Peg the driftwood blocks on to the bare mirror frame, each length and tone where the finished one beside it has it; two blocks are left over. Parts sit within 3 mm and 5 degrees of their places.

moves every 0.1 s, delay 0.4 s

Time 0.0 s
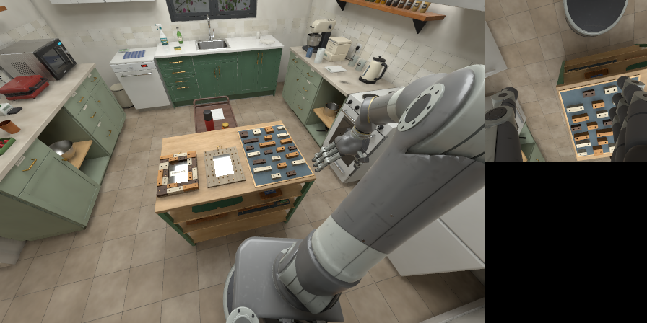C551 R606646363500600500400500505152t500408676i530590678m500590678r470590678e563530287

hold
B502500496
B506500486
B512500471
B518499457
R502501500 B523499446
B526499438
R501500500 B529498432
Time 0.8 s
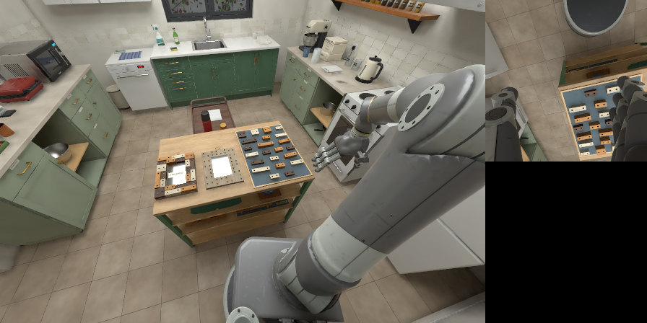C551 R606645363500600500400500505152t500408676i530590678m500590678r470590678e563530288

B531498427
R501500500 B531498428
B529498431
B526498437
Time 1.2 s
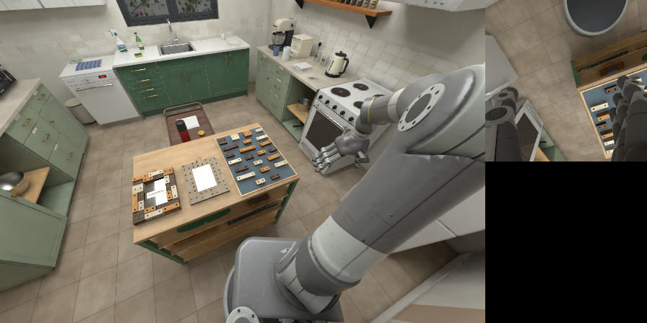C551 R606646363500600500400500505152t500408676i530590678m500590678r470590678e563530288

B523499446
B519499457
B514499468
R499499500 B507499482
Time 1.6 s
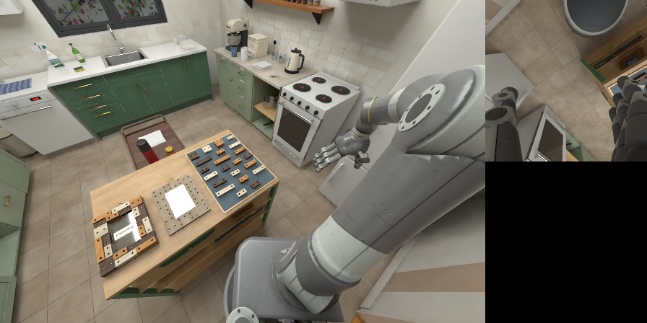C551 R606646363500600500400500505152t500408676i530590678m500590678r470590678e563530287

R498499500 B503500498
B503500512
B506500526
R499501502 B510500539
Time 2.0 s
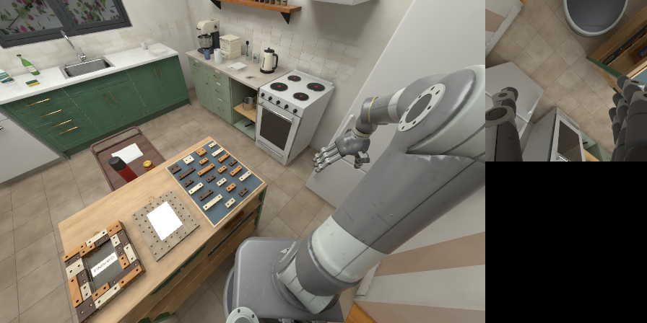C551 R606646363500600500400500505152t500408676i530590678m500590678r470590678e563530287

B514500551
B516500561
B517501569
R499500500 B519501573
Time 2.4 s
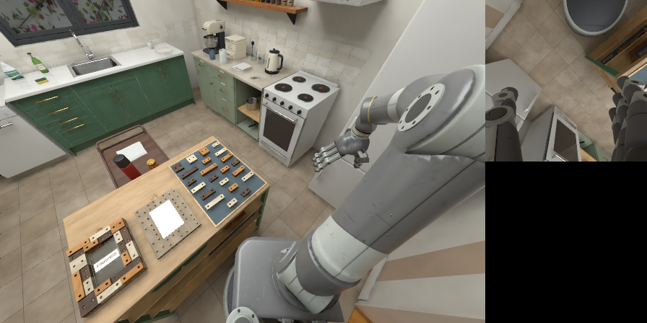C551 R606646364500600500400500505152t500408676i530590678m500590678r470590678e563530288

B520501574
R499500501 B519501573
B518501570
B516501563
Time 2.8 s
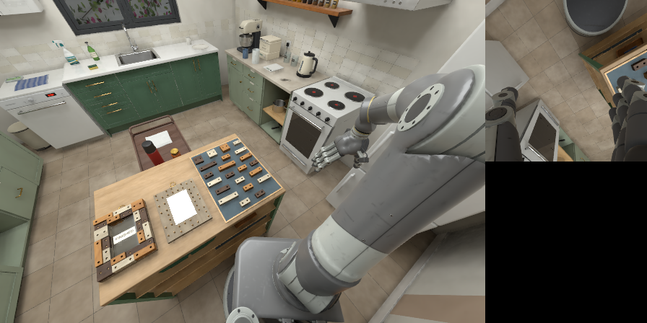C551 R606646364500600500400500505152t500408676i530590678m500590678r470590678e563530288

B514501554
R501500499 B511500542
B508500528
R501499498 B504500514
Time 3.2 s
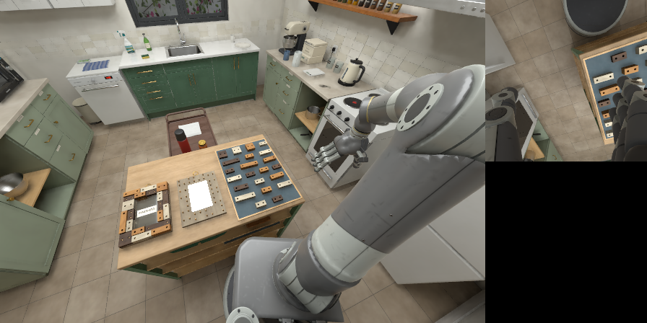C551 R605646364500600500400500505152t500408676i530590678m500590678r470590678e563530288

R502499498
hold
hold
hold
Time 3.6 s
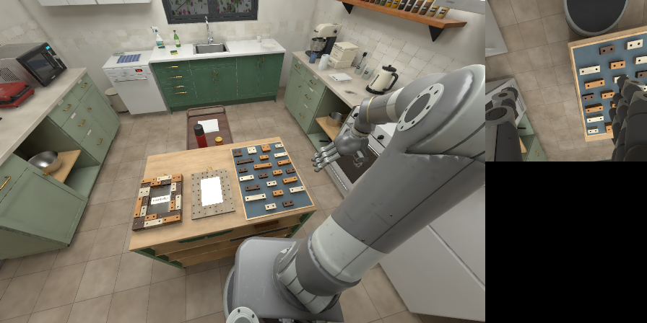C551 R606646363500600500400500505152t500408676i530590678m500590678r470590678e563530287

hold
hold
R500501500
R500506500e500506500
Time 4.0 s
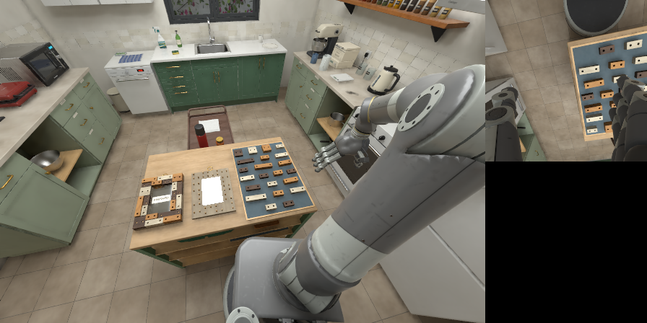C551 R606646363500600500400500505152t500408676i530590678m500590678r470590678e563530287

R500513500e500514500
R500520500e500520500
R500525500e501522501
R500525500e501522501
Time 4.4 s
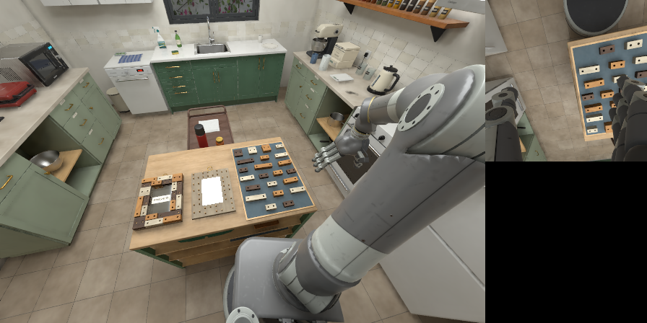C551 R606646363500600500400500505152t500408676i530590678m500590678r470590678e563530288

R500522500e500521500
R500518500e499520499
R500511500e498516498
R500503500
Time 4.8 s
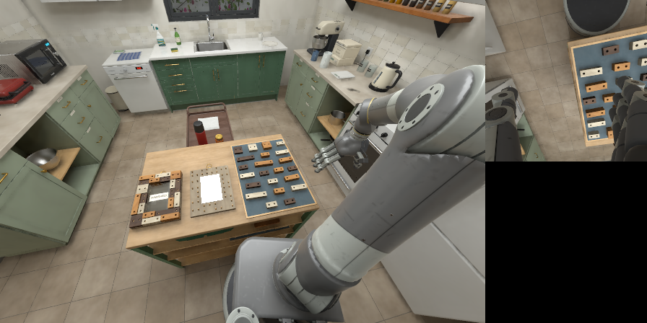C551 R606647363500600500400500505152t500408676i530590678m500590678r470590678e563531288

hold
hold
hold
hold
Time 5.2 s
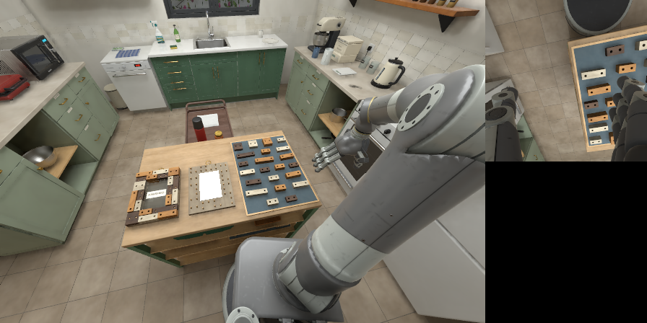C551 R606645363500600500400500505152t500408676i530590678m500590678r470590678e563530287

R491502503500504500500t500508500i500492500m500492500r500492500
R482505507500508500500t500512500i500488500m500488500r500488500
R475506510500509500500i500489500m500489500r500489500
R472507511500510500500t500509499i500490499m500490499r500490499
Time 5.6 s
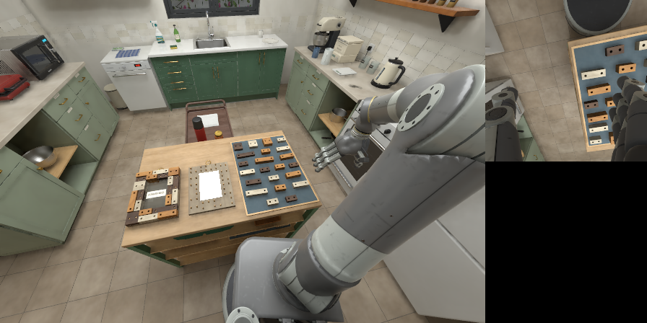C551 R606646363500600500400500505152t500408676i530590678m500590678r470590678e563530287

R471507512500510501500t500507499i500489499m500489499r500489499
R470507512500509501500t500507500i500489500m500489500r500489500
R470507511500509500500t500507500i500488500m500488500r500488500
R471507511501509500500t500507500i500488500m500487500r500487500
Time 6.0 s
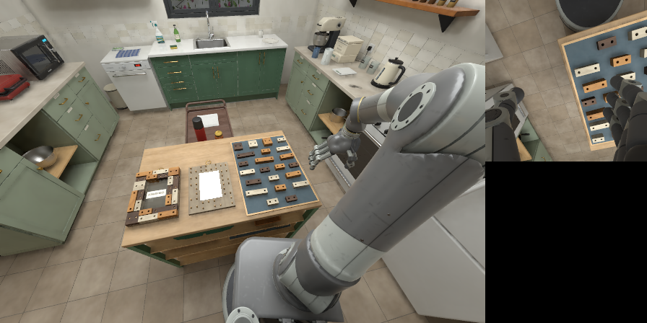C551 R596648367500600500402500518134t500420676i530577678m500577678r470577678e560530289

R471507511501509501500t500508500i500488500m500488500r500488500
R471508512500509501500t500508499i500488500m500488500r500488500
R471508512500509500500t500509499i500488500m500488500r500488500
R471507512500509500500t500510500i500488500m500488500r500488500
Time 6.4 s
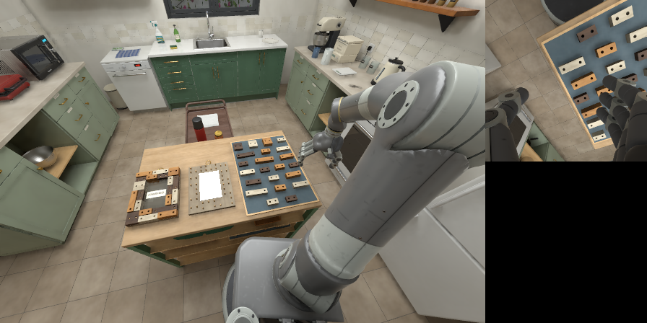C551 R583651372500600500405500532111t500428676i530563678m500562678r470562678e557530292

R471507511501509501500t500511500i500488500m500488500r500488500
R471507511501509501500t500511500i500488500m500488500r500488500
R471507511500509501500t500511500i500495500m500495500r500495500
R471507512500509500500t500511500i500495500m500495500r500495500
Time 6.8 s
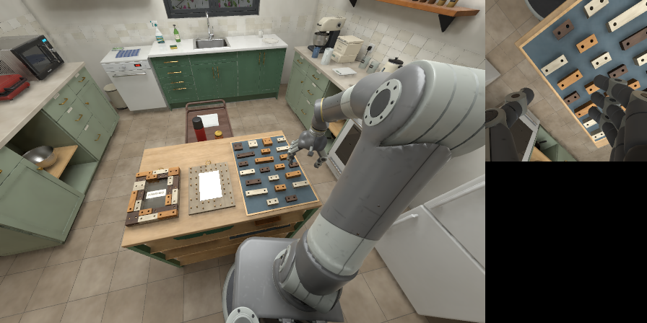C551 R570655378500600500411500545088t500437676i530549678m500548678r470548678e555532296

R471508512501510500500t500512500i500496500m500497500r500497500
R471508511501510501500t500512500
R472508511500509501500t500502500i500498500
R472508511500509500500t500509498i500494499m500494499r500494499
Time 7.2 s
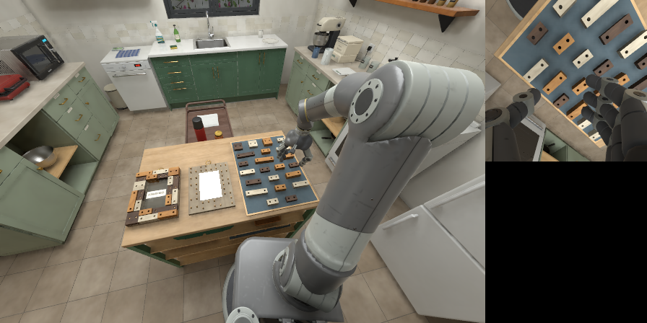C551 R557658383499600500418499558067t500449676i530539678m500539678r470539678e552533301

R471508511501509500500t500505500i500499500m500499500r500499500
R470508511501509501500t500509498i500496499m500496499r500496499
R471508511501509501500t500502500i500502500m500502500r500502500
R472509512500509500500
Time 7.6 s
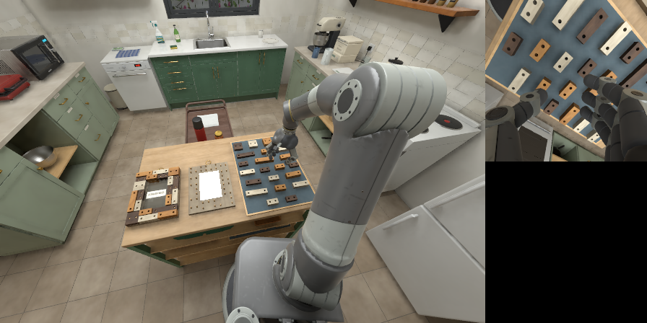C551 R545661388499600501428499569055t500457676i530535678m500536678r470536678e548536306

R472510511500509500500t500499501
R471510511501509501500
R472511511501510501500
R472512511501510500500
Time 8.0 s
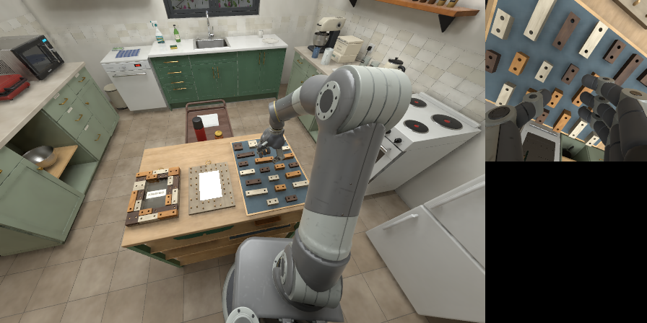C551 R532665393499600501438498579047t500463675i530534678m500534678r470534678e543539312

R473514510501509500500
R474514510501509500500
R475516510501509500500
R476519509500509501500
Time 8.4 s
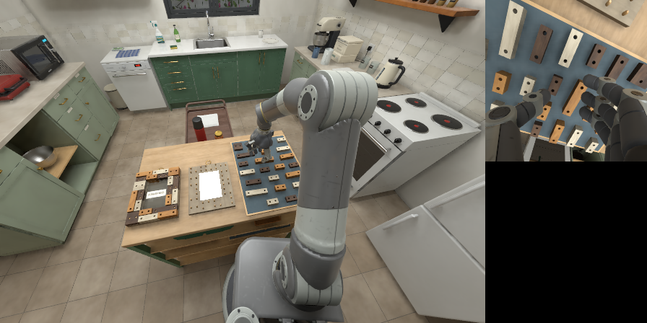C551 R519670398499600502451498587049t500462676i530535678m500535678r470535678e537543319

R477521509500509501500
R480521508501509500500
R482519507501509500500
R486515505501509500500
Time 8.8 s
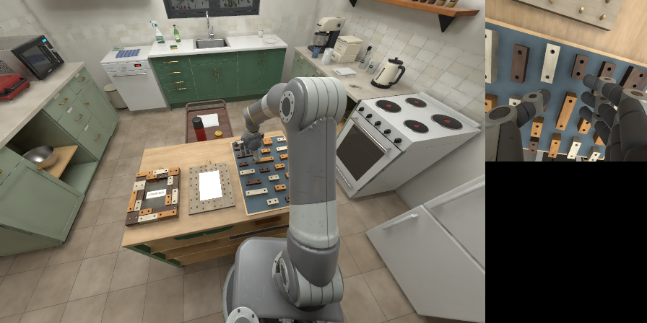C551 R508678402499600502464497593049t500462676i530535678m500535678r470535678e531549325

R493508503
R498502501
hold
hold
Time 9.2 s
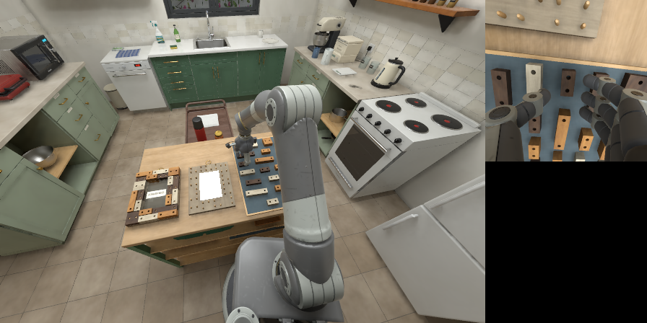C551 R500686405500600503477497597049t500462676i530535678m500535678r470535678e525555330

R501511501t500504500i500497500m500497500r500497500
R502522501500499501500t500505500i500496500m500496500r500496500
R502524501
R501517501t500505500i500496500m500496500r500496500
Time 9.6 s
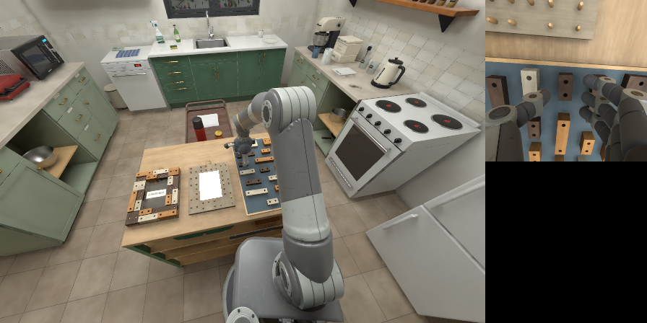C551 R500687406499600503478496598049t500462676i530535678m500535678r470535678e524555331

R500508500501500500500t500505500i500496500m500496500r500496500
Ri500496500m500496500
Rt500504500i500496500m500496500r500496500
R500500500t500504500i500496500m500496500r500496500
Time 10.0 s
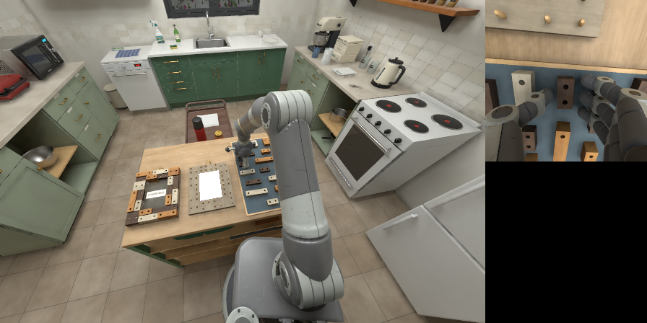C551 R500696406499600503477497597041t500467676i530531678m500531678r470531678e524560334

Rt500504500i500496500m500496500
Rt500504500i500496500m500496500r500496500
Rt500504500i500496500m500496500r500496500
Rt500499500i500496500m500496500
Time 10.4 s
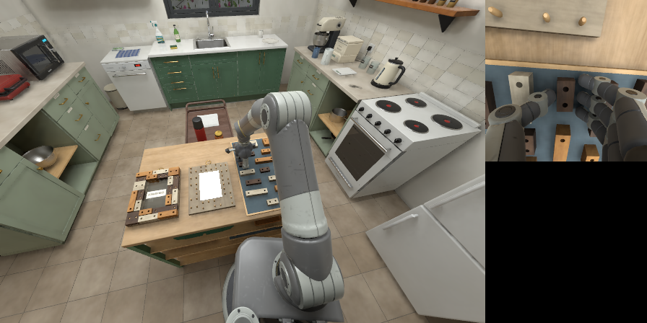C551 R500696406499600504477496597031t500472676i530526678m500527678r470527678e524560335

R500499500t500501500i500501500m500501500r500501500
R500494500t500504499i500500499m500500499r500501500
R500487500t500508498i500499500m500499500r500499500
R496478499t500509497i500497499m500497499r500497499
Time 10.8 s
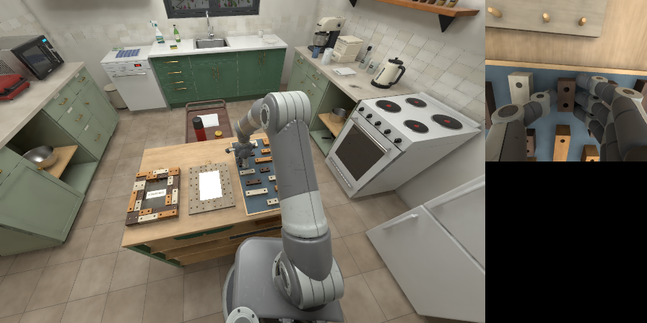C551 R500696406499600504477496597025t500474676i530523678m500523678r470524678e524560335

R490473497t500507498r500496499
R475479494i500495499m500495499r500495499
R461488492500501500500
R455494491
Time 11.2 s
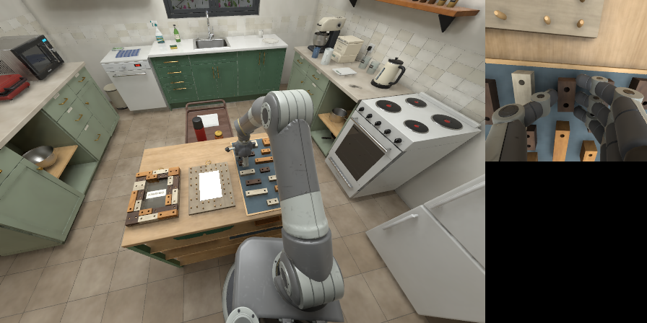C551 R499691406499600504477496597025t500476676i530524678m500524678r470525678e524557332

R454495491t500507498
R455496490
R455497491500501500500
R455498490
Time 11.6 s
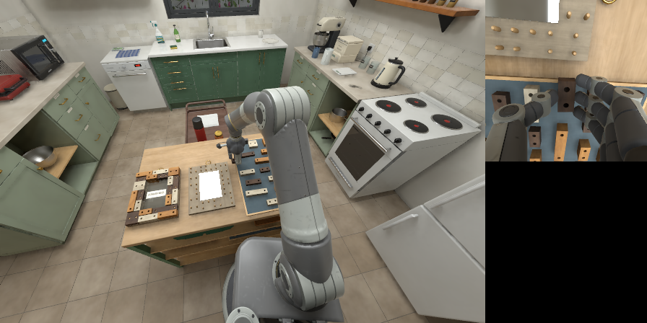C551 R485684403499600504478496598024t500476676i530523678m500523678r470524678e518555328

R455497490
R455497491
R455498491
R454499491500501501500
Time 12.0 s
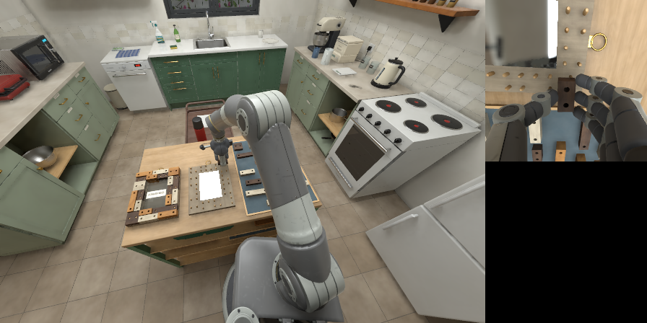C551 R465683399499600504479496598024t500476676i530523678m500523678r470524678e507557327

R455500491
R458502491
R461505492
R470507494500501500500
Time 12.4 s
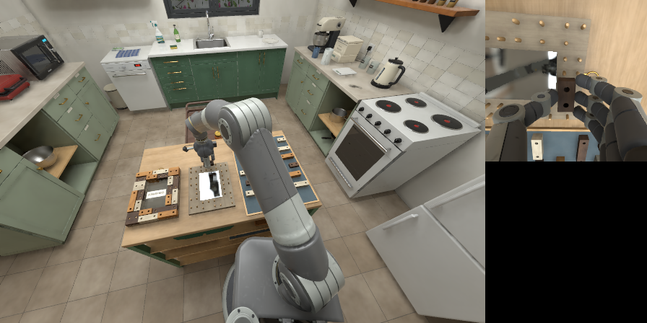C551 R445682395499600504480496598024t500476676i530523678m500523678r470524678e497562325

R481508496
R492506498
R498502499
hold
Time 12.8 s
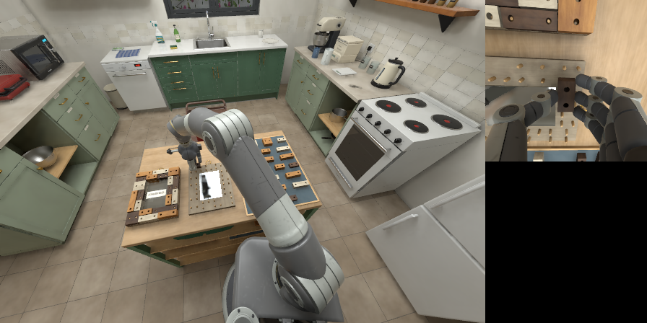C551 R428684391499600504481496598024t500476676i530523678m500523678r470524678e488569324

hold
R501505498501500500500
R501511497
R500511498501500499500
R500509500
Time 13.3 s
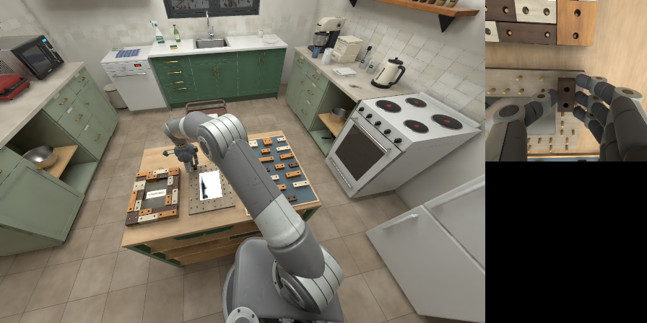C551 R425685391499600504481496598024t500476676i530523678m500523678r470524678e486570325

R500508500
R501508500
R501508500
R500508500
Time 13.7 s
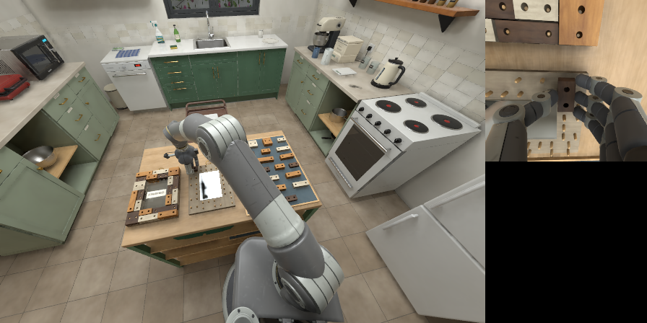C551 R426689390500600505481495598024t500476676i530523678m500523678r470524678e485572324

R500505500
hold
hold
hold
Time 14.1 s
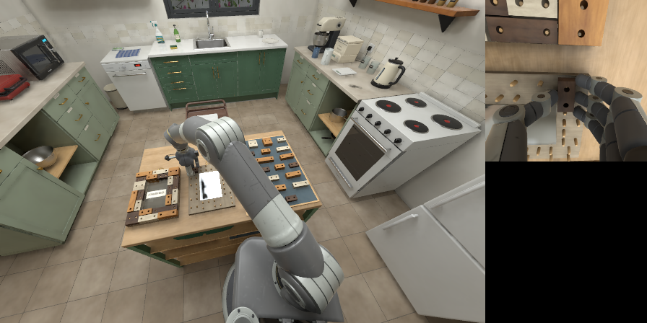C551 R426693390500600505481495598024t500476676i530523678m500523678r470524678e484574325

R500500500
Rt500503499i500498499m500498499r500498499
R500499500t500499500i500499500m500499500r500499500
Rt500498500i500502500m500502500r500502500
R500498500t500497500i500503500m500503500r500503500
R500495500t500497500i500505500m500505500r500505500
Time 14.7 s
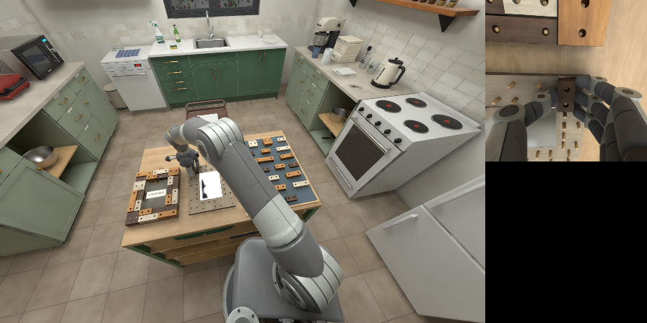C551 R426694390500600505481495598024t500476676i530523678m500523678r470524678e484574325

R501490500t500492500i500508500m500508500r500508500
R505485500t500490500i500510500m500509500r500509500
R512479501
R524480502
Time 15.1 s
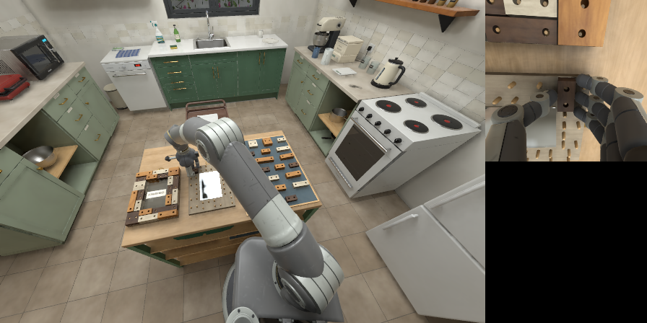C551 R426693390500600505481495598030t500473676i530526678m500526678r470526678e485573325

R539488503m500502500
R549495504499499500500
R552497505t500499500
R552498505
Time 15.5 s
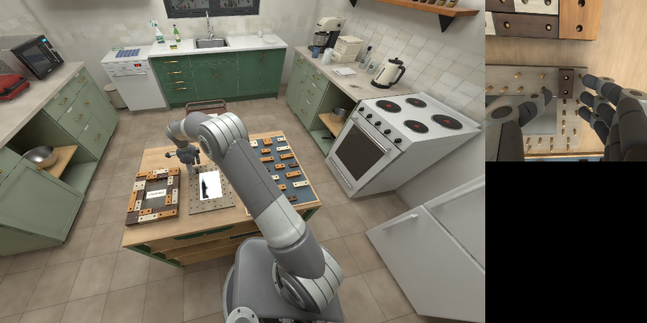C551 R431685391500600506481494598047t500464676i530535678m500534678r470535678e489566324

R552499505
R552500505
R551500505
R551499505
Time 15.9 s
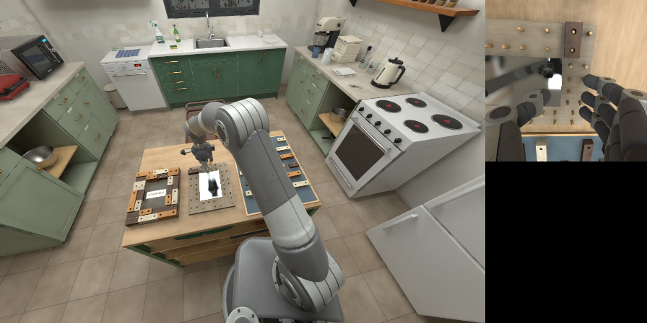C551 R453683393499600505480495598049t500463676i530535678m500535678r470535678e501557324

R552499505500499500500
R552500505
R552500504
R551500505
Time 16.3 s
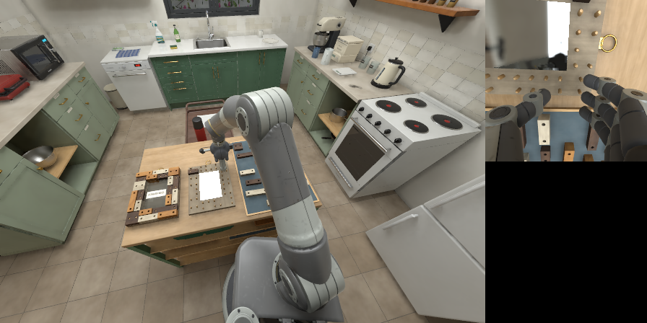C551 R476683395499600505480495598049t500462676i530535678m500535678r470535678e513552324

R551500505499500499500
R552500505499499499500
R552500505
R552500505
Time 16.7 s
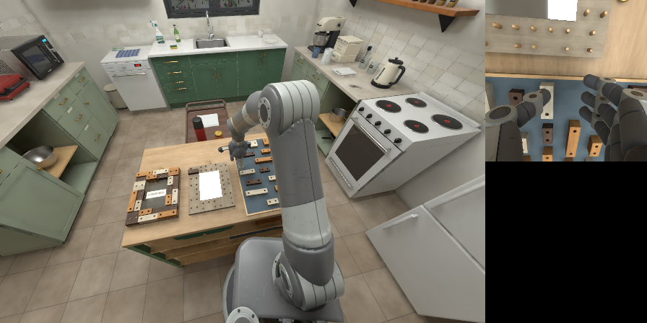C551 R499683397499600505479495598049t500462676i530535678m500535678r470535678e524548324

R552500505500500500500
R551500504
R551500504
R551500505
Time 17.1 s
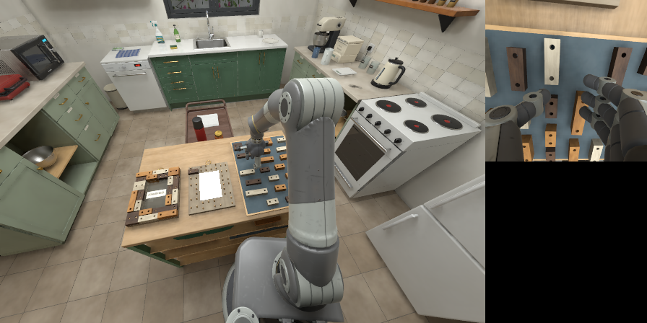C551 R522683399499600504478495597049t500462676i530535678m500535678r470535678e535547324

R551501505500499500500
R552501505
R552501505
R548503504
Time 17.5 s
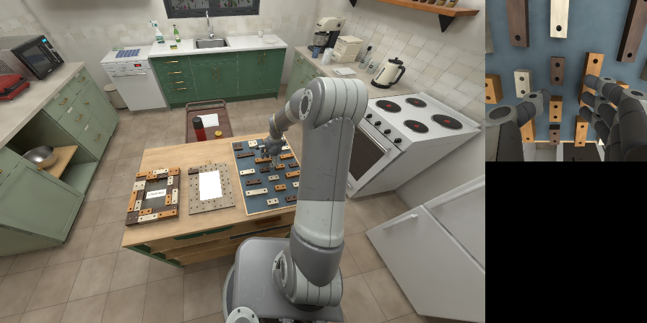C551 R544683401499600504478496597049t500462676i530535678m500535678r470535678e546548325

R544504504
R535507503
R524510502499499500500
R513509502
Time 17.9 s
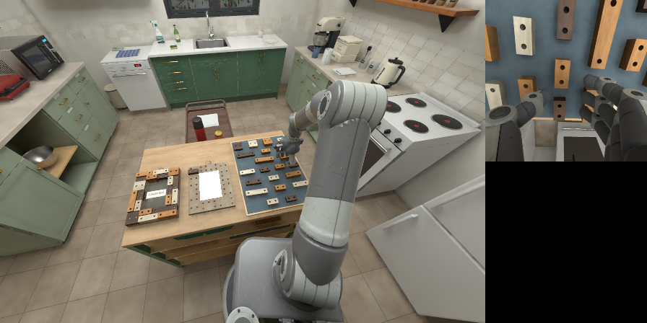C551 R567684403499600504477496597049t500462676i530535678m500535678r470535678e556551326

R504505501500500499500
hold
hold
hold
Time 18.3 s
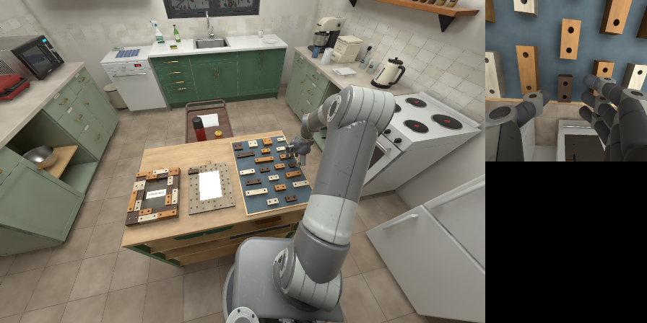C551 R578688404498600503476497597049t500462676i530535678m500535678r470535678e562555328

R501509501t500505500i500495500m500495500r500495500
R501518501501500500500
R500520500t500505500i500495500m500495500r500495500
R500514500t500505500i500495500m500495500r500495500e505507505
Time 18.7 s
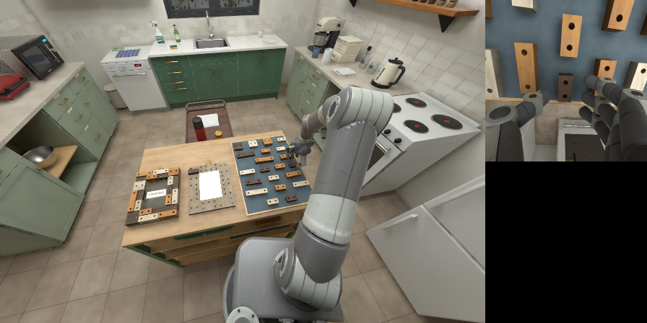C551 R578688404499600503477496597049t500462676i530535678m500535678r470535678e562555328

R500507500t500505500i500495500m500495500r500495500e504504502
R500502500t500505500i500495500m500495500r500495500e502501500
Rt500505500i500495500m500495500r500495500
Rt500505500i500495500m500495500r500495500
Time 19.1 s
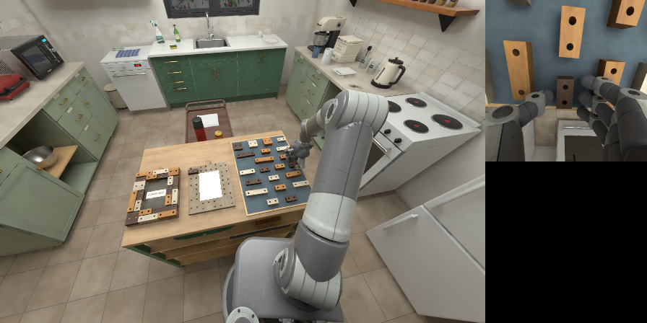C551 R578696404499600504477496597039t500467676i530530678m500530678r470530678e564559331

Rt500505500i500495500m500495500r500495500
Rt500505500i500495500m500495500r500495500
Rt500501500i500499500m500499500r500499500
Rt500504498i500499499m500499499r500499499
